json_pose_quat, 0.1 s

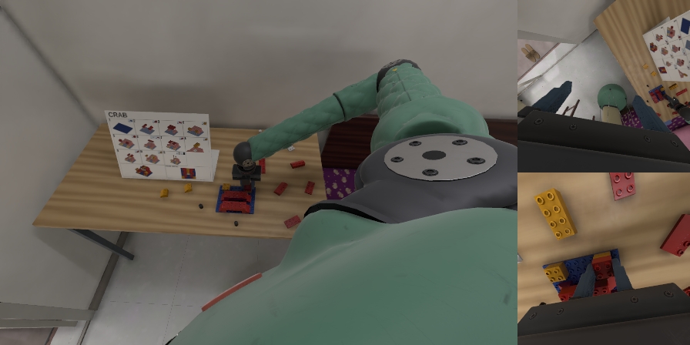R 525 -322 762, 0 0 -100, -68 -74 0, 31. L 733 323 1315, 0 0 -100, 0 -100 0, 110. Head -39 54. Camera 119 -46 1551, 45 -37 -82, -63 -78 0
{"right": {"position": [0.525, -0.322, 0.762], "rotation": [0.002, 0.932, -0.363, -0.002], "gripper": 0.031}, "left": {"position": [0.733, 0.323, 1.315], "rotation": [0.001, -1.000, 0.000, 0.001], "gripper": 0.110}, "head": [-0.683, 0.949]}

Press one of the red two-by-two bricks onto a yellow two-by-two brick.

{"right": {"position": [0.524, -0.322, 0.762], "gripper": 0.041}, "head": [-0.681, 0.949]}
